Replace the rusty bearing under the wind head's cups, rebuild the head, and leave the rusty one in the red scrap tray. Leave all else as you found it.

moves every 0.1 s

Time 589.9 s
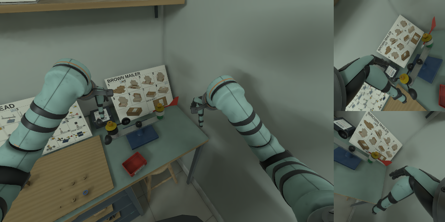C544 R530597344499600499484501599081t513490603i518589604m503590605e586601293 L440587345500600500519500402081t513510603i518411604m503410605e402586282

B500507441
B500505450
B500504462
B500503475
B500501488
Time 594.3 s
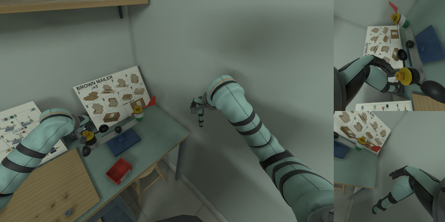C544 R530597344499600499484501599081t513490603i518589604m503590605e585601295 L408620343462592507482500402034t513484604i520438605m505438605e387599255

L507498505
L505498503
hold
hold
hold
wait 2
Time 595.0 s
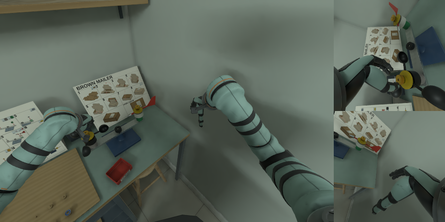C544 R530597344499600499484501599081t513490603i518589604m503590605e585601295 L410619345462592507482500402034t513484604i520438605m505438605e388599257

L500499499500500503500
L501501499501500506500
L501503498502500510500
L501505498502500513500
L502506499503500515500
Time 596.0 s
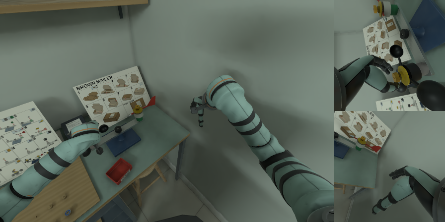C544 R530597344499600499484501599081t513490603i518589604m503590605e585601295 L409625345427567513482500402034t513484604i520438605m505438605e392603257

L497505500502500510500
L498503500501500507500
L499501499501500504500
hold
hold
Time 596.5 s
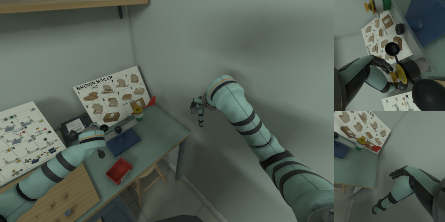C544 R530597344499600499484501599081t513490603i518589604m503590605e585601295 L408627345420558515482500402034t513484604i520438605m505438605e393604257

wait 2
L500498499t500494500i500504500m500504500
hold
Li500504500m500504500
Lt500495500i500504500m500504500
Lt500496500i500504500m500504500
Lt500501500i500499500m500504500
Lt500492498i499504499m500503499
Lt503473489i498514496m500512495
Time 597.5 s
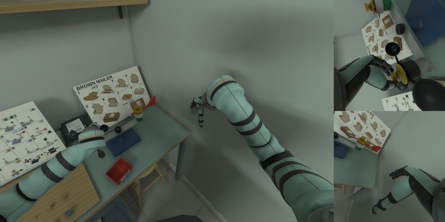C544 R530597344499600499484501599081t513490603i518589604m503590605e585601295 L408627345420558515482500402022t513478605i520443605m505444605e393604257

Lt505459477i497522492m499519490
Lt504466484i498517494m499515493
L500499500500496500500t504465482i498519493m499515493
L500499501499488500500
L500499502499483500500t505463480i498521492m500516492
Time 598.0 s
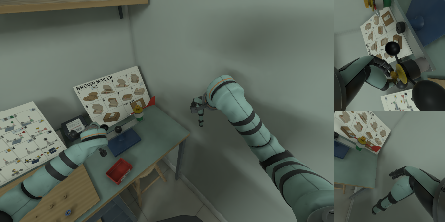C544 R530597344499600499484501599081t513490603i518589604m503590605e585601296 L407627345419558509490500401017t513475604i520444605m504447604e397605259

L500499502500481500500t506461477i497522491m501517491
L500499501500481500500t507457473i496523490m501519490
L500499501500481500500t508456471i496523490
L499499502500481500500
L499499502499481500500t508458473m501515492e527497519
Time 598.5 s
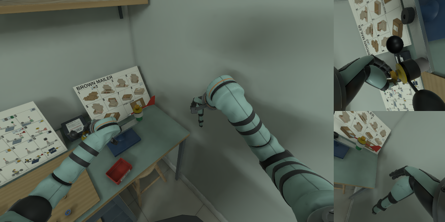C544 R530597344499600499484500599081t513490603i518589604m503590605e585601296 L407627345421558480525501403013t512474604i513444605m503451603e412609267

L501499503499482500500i503525490m502512494
L503500504500482500500t507460473i504528487
L506500505500486499500t507463474i502524489m499508495
L508500506500494499500t508461473i498527488m499507497
hold
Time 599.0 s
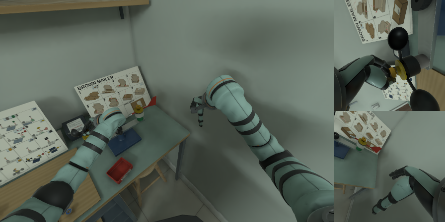C544 R530597344500600500484500599081t513490603i518589604m503590605e585601297 L406626346429558459550500414003t512468602i519445605m505461598e423607275

hold
hold
L502499502500500500500
hold
Lt508462473i495529487m500509495
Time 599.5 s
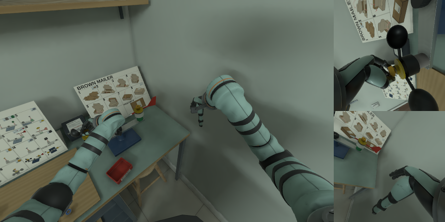C544 R530597344500600500484500599081t513490603i518589604m503590605e585601297 L405627345429557459551501414000t512465602i521446605m504462599e423608274

hold
Lt507465476i495526489m500508495
L508499506t503483492i499512496m500503498
L511499508499501498500t500501500i501500500m500499500
L511499508t500501500i500499500m500498500
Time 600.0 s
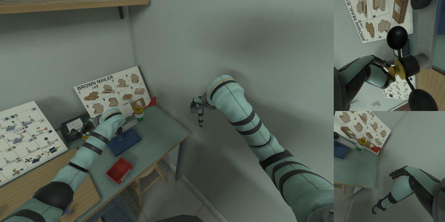C544 R530597344500600500484500599081t513490603i518589604m503590605e585601297 L406627345429558459551501414001t512467602i520444606m504463599e424607275

Lt500500499i500499499m500496500
L507494505t501498498i500500499m500495501
L507488504
L506482504t501497498m500495501
L505480503t501496499i499504499m500494503
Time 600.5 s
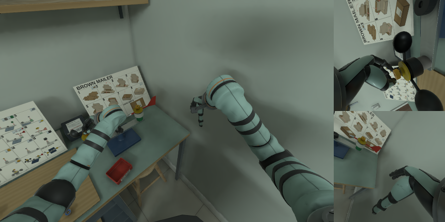C544 R530597344499600499484501599081t513490603i518589604m503590605e585601296 L407623346430558459550499413007t512470602i521441606m504459599e425606275

L502486499t501502502i499504499m501490506
L499493497t501500501i499504499m501493504
Lt500505502i500503500m501493503
Lt500502501i500499500m501497501
Lt500504502m500497501
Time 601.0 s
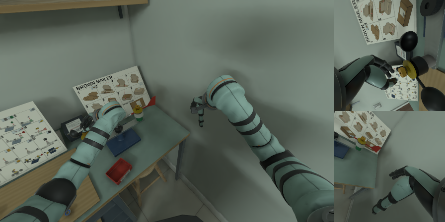C544 R530597344499600499484500599081t513490603i518589604m503590605e585600296 L407620346430558459550500413012t513472603i520446605m505449605e425606275

Li500501500
hold
L499499498
hold
hold
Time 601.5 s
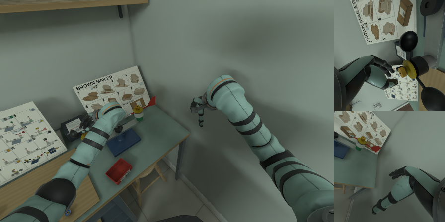C544 R530597344499600499484501599081t513490603i518589604m503590605e585600295 L407620346430558459550500413015t513475605i520447605m505447605e424606275

hold
L500498499501502498500t500501499i500499500m500499500
L501498498501505496500t500506499i500494500m500493500
L501498497501509493500t500509500i500491500m500490500
L500498497502512491500
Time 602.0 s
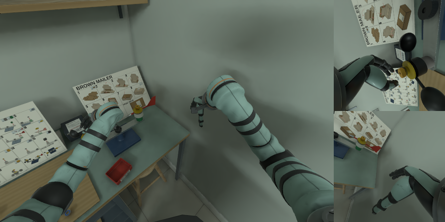C544 R530597344499600499484501599081t513490603i518589604m503590605e585600295 L408620345430563465543498410025t513479604i520442605m505442605e422607272

L500498497502512490500
L501497497502513489500e481502490
L501498498502513489500t500501500
L500498498502513489500
L501498497502513489500
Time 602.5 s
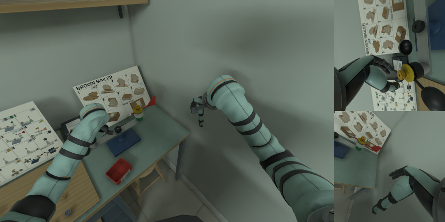C544 R530597344499600499484501599081t513490603i518589604m503590605e585600295 L408620345438577484519495402034t512483605i520438605m505437605e412609266

L501497497502513489500
L500498497502513489500
L500498497502513489500
L500498497502513489500
L500498498502512490500
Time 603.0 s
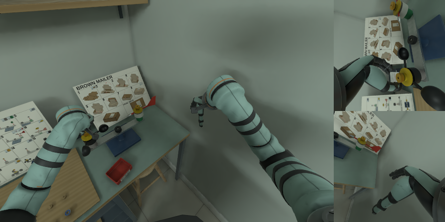C544 R530597344499600499484501599081t513490603i518589604m503590605e585600295 L409620345452587500495497400034t512484605i520438605m505437605e403610259

L500498498502509492500e486496492
L501498499501507495500
L500498499501504497500
hold
hold
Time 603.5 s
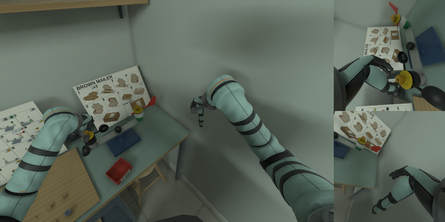C544 R530597344499600499484501599081t513490603i518589604m503590605e585600295 L410619345462592508481500402034t512484605i520438605m505437605e398609257

hold
hold
L501500499500500503500
L501502499500500506500
L501503499502500510500
L501505498503500513500
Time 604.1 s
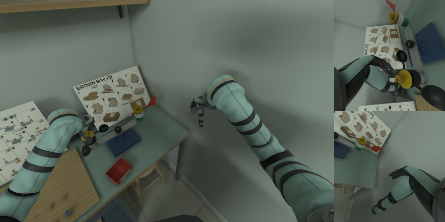C544 R530597344499600499484501599081t513490603i518589604m503590605e585600295 L410621345454588509482500402034t512484605i520438605m505437605e399609256

L501506498502500515500
L501506499502500515500
L501506499503500515500
L500507499503500515500
L498507499503500515500
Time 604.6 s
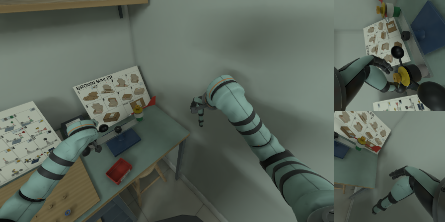C544 R530597344499600499484501599081t513490603i518589604m503590605e585600295 L409624345431571513482500402034t512484605i520438605m505437605e399610255

L497506499502500514500
L497505499502500510500
L497503500501500507500
L498501499
hold
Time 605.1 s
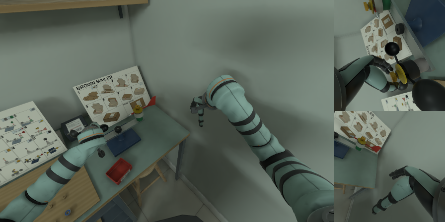C544 R530597344499600499484501599081t513490603i518589604m503590605e585600295 L407627345420558514482499402034t512484605i520438605m505437605e399610255

hold
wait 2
Lt500494500i500504500m500505500
hold
Li500504500m500505500
Lt500495500i500504500m500505500
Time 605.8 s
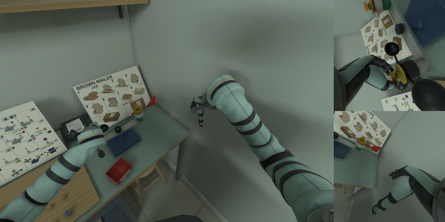C544 R530597344499600499484501599081t513490603i518589604m503590605e585600295 L407627345420558514482499402023t513478605i520442605m505443605e399611255

Lt500495500i500504500m500505500
Lt500501500i500502500m501500500
Lt502482494i499507498m500508496
Lt504465483i498516495m499517492
Lt507455471i497523490m498523487
Lt506457472m499523488
L501500500500496500500t506457472i496524490m499522489
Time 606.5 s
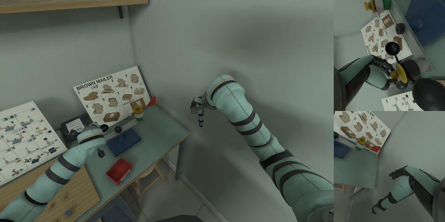C544 R530597344499600499484500599081t513490603i518589604m503590605e585600296 L407627345420558514483500401016t515474604i522444605m505446604e399611255

L501500502500488500500
L500499503500483500500
L500499503500482500500
L500499502500481500500
L500499501500481500500e527498519
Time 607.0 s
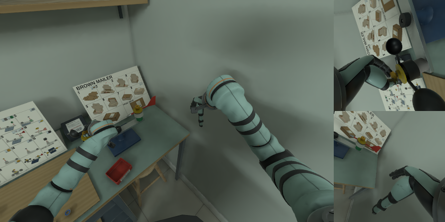C544 R530597344499600499484501599081t513490603i518589604m503590605e584600296 L407627346419558492510500401016t513474604i514444605m503447605e412613262

L499499501500481500500t506457471i502525489
L499498502500481500500
L500499502500481500500t504459473
L500499501500482500500i495524490m500521487
L500499500500486500500
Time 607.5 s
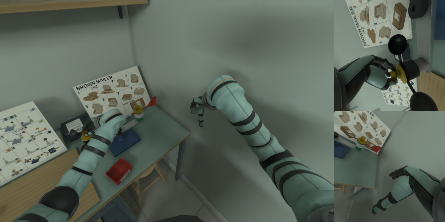C544 R530597344499600499484501599081t513490603i518589604m503590605e585601295 L407627346428558462547501412013t514472603i526447605m504445606e426610271

Li491521490m500523486
hold
L500500500499500499500
hold
hold
hold
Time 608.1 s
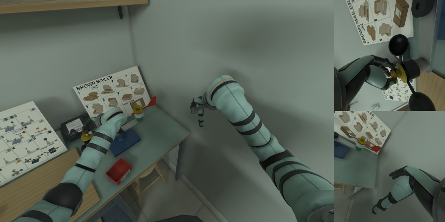C544 R530597344499600499484500599081t513490603i518589604m503590605e585601296 L407627346429558460550501413013t514472603i528447604m505445606e429609273

L500499499500500500500
Li489521490
hold
Lt505461474i490523489
Lt505464477m501525485
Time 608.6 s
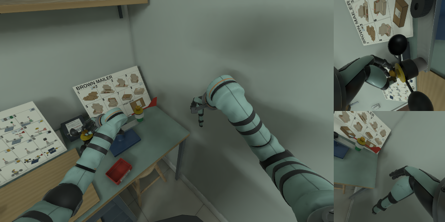C544 R530597344499600499484501599081t513490603i518589604m503590605e585601295 L407627346429557460550501413013t514469602i524443605m502444606e429609272

hold
Li492528486
Lt502467481i491527487m501524486
Lt500484493i495512496m501511495
L500499499499501499500t501500500i501500500m501500500
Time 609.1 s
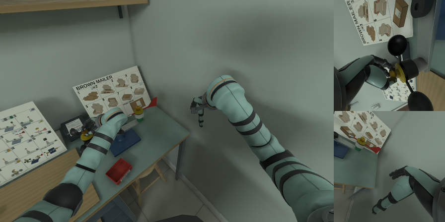C544 R530597344499600499484501599081t513490603i518589604m503590605e585601295 L407627346429557460550501413014t514470603i524443605m502444606e429609273

Lt501501500i502499500m501498500
Lt501501500i501499500m501498500
L499499499502501497500t500501499i500499499m501497500
L499499499503501494500t500503499i500497499m500495500
L499499498505502491500t499510501i497494500m501491500
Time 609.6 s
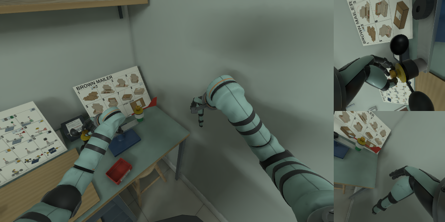C544 R530597344499600499484501599081t513490603i518589604m503590605e585601295 L407627346432563463548500412021t515473602i526439605m503441605e428610272

L499499498506504488500t498510502i495495500m502491500
L498498497507505487500i495499501m503493500
L497497497507505486500i497503500m502500500
L497497497507505486500m501504500e487504491
L498497497507505486500m500505500e482501492
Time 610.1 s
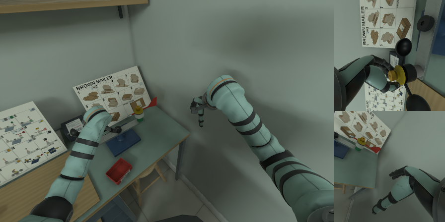C544 R530597344499600499484501599081t513490603i518589604m503590605e585601295 L407627346446581476540500408034t513483604i521438605m505435605e423613266

L498497497506505486500
L498498497505504485500m500502500
L498498498505504485500
L498498498506505486500e489502492
L498498498506505486500
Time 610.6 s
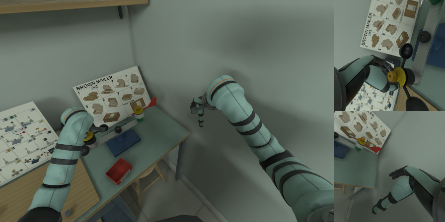C544 R530597344499600499484501599081t513490603i518589604m503590605e585601295 L407627346469594490532500405032t513483604i521439605m505438605e417615261

L497498498505505485500m500501500
L497498498504505485500
L497498498504505485500
L498499498504504487500
L498499498503503490500
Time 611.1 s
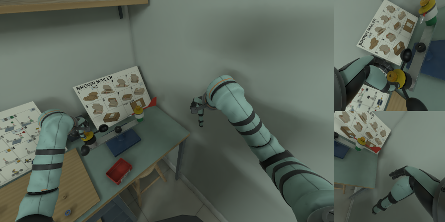C544 R530597344499600499484501599081t513490603i518589604m503590605e585601295 L406627345497600499523500403032t513483604i521439605m505439605e413616258

L499498498501507494500
L500498499500515498500
L500499499500527500500
L500499499500540500500
L499498499500547500500
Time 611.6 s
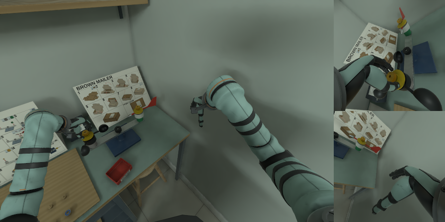C544 R530597344499600499484500599081t513490603i518589604m503590605e585601295 L406627345499600500474499404032t513483604i521439605m505439605e405613257

L499498499500548499500
L499498499500542499500e490481518
L500498499501532500500
L501498500500519500500
hold
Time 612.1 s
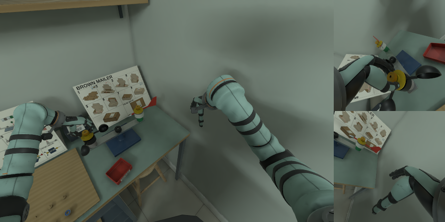C544 R530597344499600499484501599081t513490603i518589604m503590605e585600295 L406627345500600500425500434031t513483604i521439605m505439605e400604264

L500498498500501500500
hold
hold
hold
hold
L502499500
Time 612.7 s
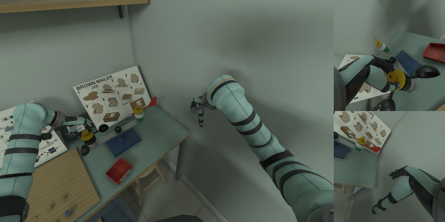C544 R530597344499600499484501599081t513490603i518589604m503590605e585600295 L406627345500600500424500434031t513483604i521439605m505439605e400604264

hold
hold
L500498499500499500500m500502500
L500498500t499495500i499505500m500505500
L500498500500498500500m500505500
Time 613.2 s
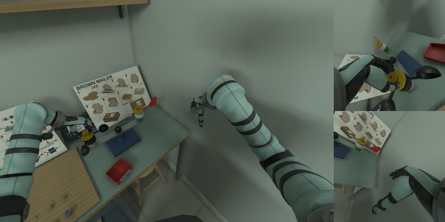C544 R530597344499600499484501599081t513490603i518589604m503590605e585600295 L406627346500600500425500434029t513482604i520440605m505441605e400604264

L500498500500497500500m500505500
L500499499500492500500t500496500i500504500m500506500
L501499499500485500500t500501500i500504500m500501499
L501499498500475500500i500504500m500500499
L501498498500466500500e509516486
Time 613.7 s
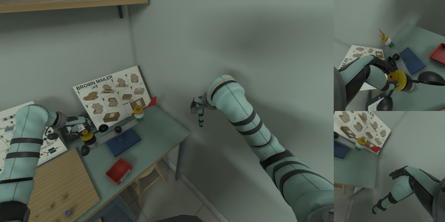C544 R530597344499600499484501599081t513490603i518589604m503590605e585600295 L406627346500600500443499418022t512480605i520446605m505444605e401607261

L500498498500461500500t501492499i500502499m500505499
L500498499501461500500t501486497i499504498m500509498
L500499499501461500500t502483495i499507497m499511496
L500499498500461500500i499507498e524512502
L500499498500461500500m499511496
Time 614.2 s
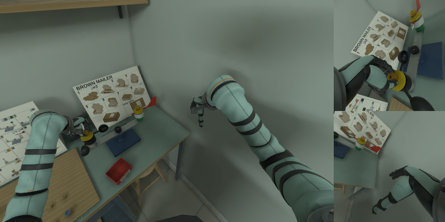C544 R530597344499600499484501599081t513490603i518589604m503590605e585600295 L406627346501600500513500401018t514476604i520447605m505444606e409615257

L500498498500461501500t500486496
L500498498499461501500e522500512
L501498498499461501500t499486496e510494514
L500498498500461501500e504490516
L499498499500461500500e511489519
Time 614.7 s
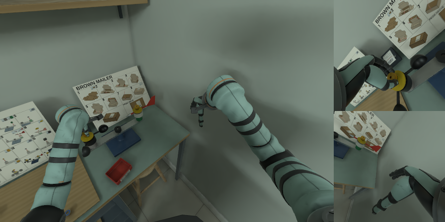C544 R530597344499600499484501599081t513490603i518589604m503590605e584600295 L407627346500600500572500431017t514476604i520448605m505445606e419615263

L499498499500461500500
L500498499500461500500
L500498498500461501500
L501498498500461501500e528478526
L500498499500461500500e518473526
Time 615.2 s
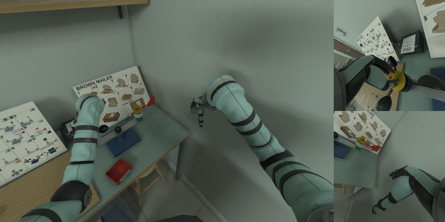C544 R530597344499600499484501599081t513490603i518589604m503590605e584601295 L406627345500600500600500505017t513477604i520448605m505445606e435607276

L499498499500463500500e510471525
L500499499500470501500e504474520
L501499499501478501500
L501498499501488500500
hold
